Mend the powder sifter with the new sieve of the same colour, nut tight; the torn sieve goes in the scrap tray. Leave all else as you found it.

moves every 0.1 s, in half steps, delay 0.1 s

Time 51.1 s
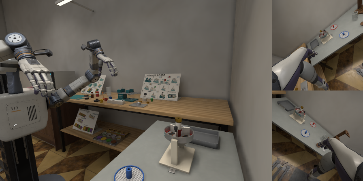C509 R402518378500600500587500451096t515488623i521606624m504606625r487607622l472604602e319506347 L446505464500600500413500549096t515512623i521394624m504394625r487393622l472396602e399509535

hold
R500496500 L500496500
R500484500e500484500 L500484500e500484500
R500466500e500466500 L500466500e500466500
R500450500e500452500 L498450500e500452500
R498440500e501446504 L498440500e499446496
R500444500e501448504 L500444500e499448496
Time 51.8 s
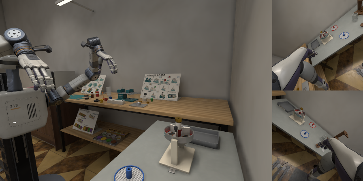C509 R402513378500600500587500451096t515488623i521606624m504606625r487607622l472604602e319500348 L446500464500600500413500549096t515512623i521394624m504394625r487393622l472396602e399503535

R500448500e500452502 L502448500e498452498
R502456500e500454500 L502456500e500456500
R500454500e500454500 L500456500e500454500
R500458500e500456498 L498458500e500456502
R500456500e500456498 L500456500e500456502
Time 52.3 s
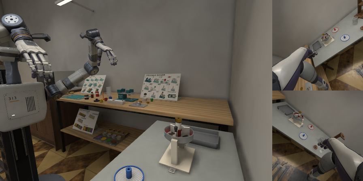C509 R402500378500600500587500451096t515488623i521606624m504606625r487607622l472604602e319488348 L446487464500600500413500549096t515512623i521394624m504394625r487393622l472396602e399492534

R500462500e499456496 L500460500e501458504
R500472500e499466496 L500472500e501466506
R500490500
hold
hold
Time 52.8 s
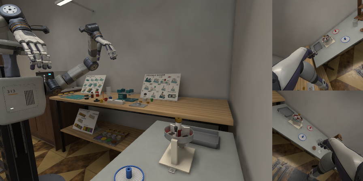C509 R402493378500600500587500451096t515488623i521606624m504606625r487607622l472604602e319480347 L446480464500600500413500549096t515512623i521394624m504394625r487393622l472396602e399483535

hold
L500500500
hold
B504500500
B513500500
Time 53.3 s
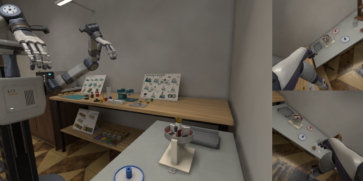C509 R402493378500600500587500451096t515488623i521606624m504606625r487607622l472604602e319480347 L446480464500600500413500549096t515512623i521394624m504394625r487393622l472396602e399483535

B524500500
B534500500
B543500500
B551500500
B558499500
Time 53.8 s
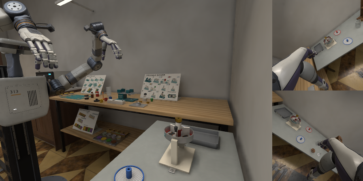C509 R414493372500600500587500451096t515488623i521606624m504606625r487607622l472604602e330480341 L457480457500600500413500549096t515512623i521394624m504394625r487393622l472396602e411483529

B563499500
B567500500
B570500499
B570500499
B570500500
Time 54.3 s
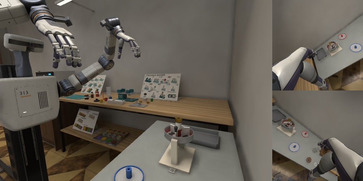C509 R443493355500600500587500450096t515488623i521606624m504606625r487607622l472604602e359480324 L486480440500600500413500549096t515512623i521394624m504394625r487393622l472396602e439483512

B568500500
B565500500
B558500500
B552500500
B544500500
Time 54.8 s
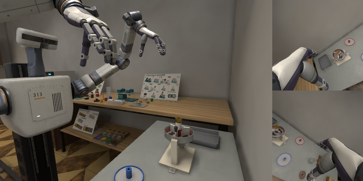C509 R473493337500600500587500450096t515488623i521606624m504606625r487607622l472604602e389480307 L517480423500600500413500549096t515512623i521394624m504394625r487393622l472396602e470483494

B536499500
B526500500
B516500500
B506500502
B501500512
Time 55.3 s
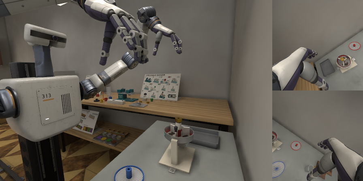C509 R488493329500600500587500450096t515488623i521606624m504606625r487607622l472604602e404480298 L532480414500600500413500550096t515512623i521394624m504394625r487393622l472396602e485483486

B499500529
B500500546
B501500552
B501500547
B500500532
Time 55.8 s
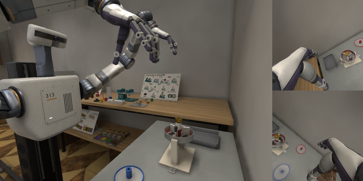C509 R497493343500600500592500461096t515488623i521606624m504606625r487607622l472604602e417480302 L531480432500600500408500539096t515512623i521394624m504394625r487393622l472396602e476483498

hold
hold
hold
hold
hold
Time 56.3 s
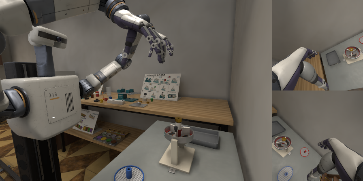C509 R501493349500600500594500466096t515488623i521606624m504606625r487607622l472604602e424480305 L529480441500600500406500534096t515512623i521394624m504394625r487393622l472396602e471483503

hold
hold
hold
hold
hold
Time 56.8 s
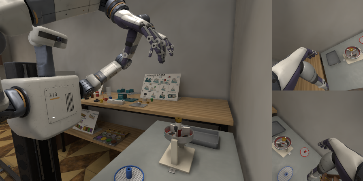C509 R501493349500600500594500466096t515488623i521606624m504606625r487607622l472604602e424480305 L529480441500600500406500534096t515512623i521394624m504394625r487393622l472396602e471483503

hold
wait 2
Li501500500r500513502l500503502
Li502500500m501500500r500546492l502524507
Lm502500500r502561468l506556494
Li502500500r503550450l507561465
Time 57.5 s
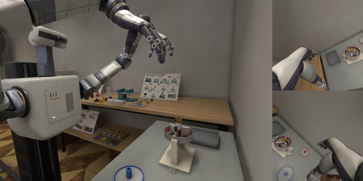C509 R501493349500600500594500466096t515488623i521606624m504606625r487607622l472604602e424480305 L529480441500600500406500534096t515512623i522395624m504394625r487411623l472402606e471483503

Lr502522454l505538452
Lr501505475
Lr500500491l500499486
Lr500500497l500500496
Ll500500498
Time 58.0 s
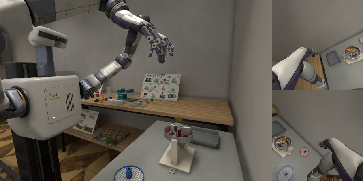C509 R501493349500600500594500466096t515488623i521606624m504606625r487607622l472604602e424480305 L529480441500600500406500534096t515512623i524395624m506394625r490460568l479461562e471483503

Ri501500500r500487501l500497502
Ri502500500m501500500r500460494l502476507
Rm502500500r502439468l506444494
Ri502500500m502500500r503449451l507439465
Rr503475453l504462452
Rl501490466
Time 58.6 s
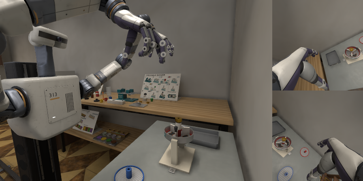C509 R501493349500600500594500466096t515488623i523605624m506606625r489545593l477549597e424480305 L529480441500600500406500534096t515512623i524395624m506394625r490460566l478461560e471483503

Rl500500488
Rt500502501i500497501m500498500r500500497l501501495 Lt500498501i500503501m500502500
R495508495t500512501i500485501m500488500 L502510490500506500500t500488501i500515501m500512500
R487520485 L502524478500512500500t500489501
R475538471t500513501i500489500m500488500 L506548458500522500500t500487501i500511500m500512500
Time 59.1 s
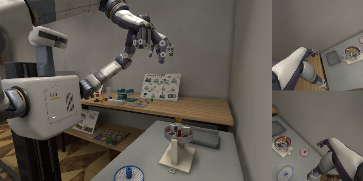C509 R500493349500600500594500466095t515491624i524600626m506603625r490540567l479539560e423480304 L529480441500600500406500535095t515509624i524400626m506397625r490460566l478461560e471483503

R465552459t500512500i500490500m500488500 L509566443500532500500t500488500i500510500m500512500
R459562451t500513500i500489500m500488500 L512578429500538500500t500488500i500511500m500512500
R457562451t500511500i500489500m500488500 L513584425500542500500t500489500i500511500m500512500
R463554460t500511500i500490500m500488500 L511586425500542500500t500489500i500505500m500511500e527534485
R473538470t500509500i500495500m500495500 L511586425498542500500t500497500i500505500m500505500e528534481
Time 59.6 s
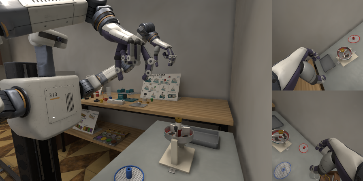C509 R493505340500600500594500466055t515511624i524580626m506583625r490540566l479539559e415488292 L532496427500600501418500558056t515489625i524420626m506417625r490460566l478461560e477491502

R485522485t500502500i500496500m500495500 L512584427498542500500t500498500i500504500m500504500e529534475
Rt500502500m500497500 L512586427498542500500t500497500e532536470
Rt500506499i500495499m500496499r500500499 L513586425500542500500t500491499i500504499m500505499r500499499l501500499
R500500500t500501500i500499500m500499500r499500500 L511586423500542500500t500499500i500501500m500501500r500499500l501500500
Rt500501500 L513586425498542500500t500499500
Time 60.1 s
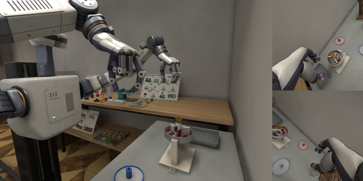C509 R489510336500600500594500466039t515519624i524573626m506574625r490540566l479539559e411491288 L534516409500600501443500582041t515481624i524426625m506425625r490460566l478461560e484499495

L511586425498542500500t500502500
L512584427500540500500i500499500
Rm500499500r501500500 L510580429500538500500e527538436
L510568441500532500500e519532447
L507550456498524500500e514524458
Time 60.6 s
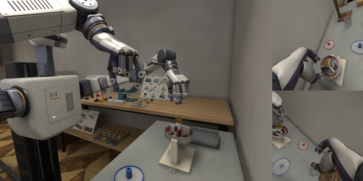C509 R489510336500600500594500466038t515520624i524573626m506574625r490540566l479539559e411491288 L537536391500600501474499597041t515481624i524425626m506425625r490459566l479461560e492509482

L503528474498514500500
L500512490
L500502498500502500500
hold
L500500500
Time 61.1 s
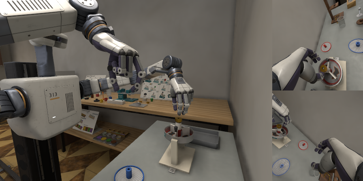C509 R489510336500600500594500466038t515520624i524573626m506573625r491540566l479539559e411491288 L538543385500600500486500599041t515481624i524425626m506425625r490459566l479461560e494513476

L500504500
L502516500
L504530499
L502542498
L502544500
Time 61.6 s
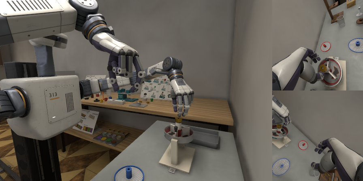C509 R489510336500600500594500466038t515520624i524573626m506573625r491540566l479539559e411491288 L538546385500600500486500599041t515481624i524425626m506425625r490459566l479461560e494514476

L500532502
L500520500t500492500i500509500m500508500
Lt500488500i500513500m500512500
L500504500t500489500i500513500m500512500
L500502500t500493500i500507500
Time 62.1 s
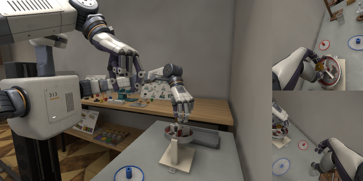C509 R489510336500600500594500466038t515520624i524573626m506573625r491540566l479539559e411491288 L539553385500600500486500599028t515475624i524432626m506432626r490459566l479461560e494518477

Lt500498499i499503499m500501499
Lt501485496i498509497m500507497r500500498l500500498
Lt503472490i497515495m500513494r500500497l500500497
Lt504465485i497518493m500516492
L500500500500492500500r500500497l501500497
L500500500500478500500t503465486i497519493m499516493r500500497
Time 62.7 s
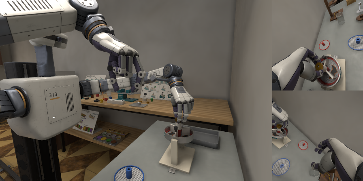C509 R489510336500600500594500466038t515520624i524573626m506573625r491540566l479539559e411491288 L539553385500600500486500599020t516472624i524437626m506437625r490460563l479461557e494518477

L500500500500468500500l501499498e495480515
L500500500500464500500r500500497l500499498
L502500500500464500500
L504500501500464500500t508465485m500517492r500499497l500500498
L504500501500462500500
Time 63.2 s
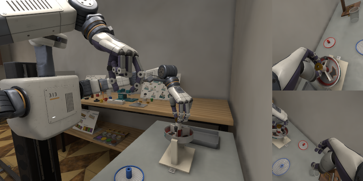C509 R488510336500600500594500466038t515520624i524573626m506573625r491540566l479539559e411492288 L538553385500600500461500592019t510472624i523439625m506436625r490460559l479460554e493514480

L504500501500462498500t512465486m499518492r500499498l500499498
L504500503500462498500
L504500503500462500500t515465485m498519491r500499498
L506500503500462500500e497478495
L506500503500462500500t517465485l500499499
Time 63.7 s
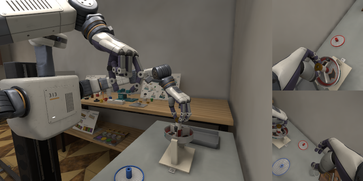C509 R489510336500600500594500466038t515520624i524573626m506573625r491540566l479539559e411491288 L538553385500600499436500577019t507471623i524440625m507436625r490458557l478459552e492511481

L504500503502462500500
L504500503502462500500t518465485r499499499
L502500502500472500500
L498500500500486500500
Lt503464485i497520492m498514493
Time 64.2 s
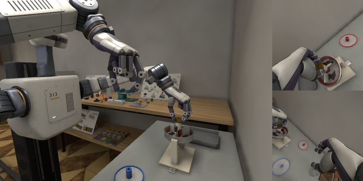C509 R489510336500600500594500466038t515520624i524573626m506573625r491540566l479539559e411491288 L539553386500600499417500556019t522472624i523437626m507439624r490457556l478458551e492507479

L495500495
Lt498465485
L495500495500488500500t499477492i498514495m500508496
L497502495500446500500t500495499i500504499m501502499
L497502495502404500500t501500500i499500500m501500500
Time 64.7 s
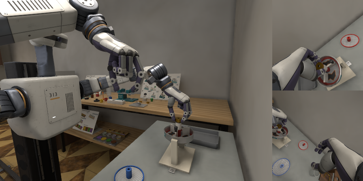C509 R489510336500600500594500466038t515520624i524573626m506573625r491540566l479539559e411491288 L539553386500600500414500551019t522472624i524436626m506439624r490457555l478458551e492506478

L497502495502380500500i499500500
L497500493502374500500i500501500
L499500496500374500500t494494499i500504499m500501500r501503510l501503509e495486379
L498500498502372500500t493487497i500507498m500505498r500502509l501503507
L496500499502372500500t495482495i499509497m499509497r500501504l501501503
